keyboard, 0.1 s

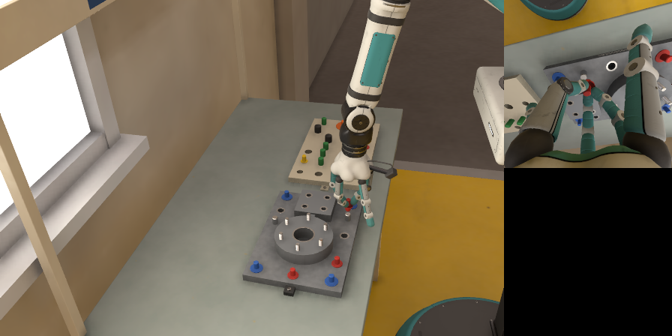R 182 851 1075, -6 100 0, -99 -6 -10, 7, tips 0 -12 147, 95 -31 143, 7 9 146, -7 10 147, -100 -32 140. Base. Camera 942, -5 56 83, 100 8 0

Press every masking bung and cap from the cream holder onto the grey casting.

> a4 f6 s13 q2 x7
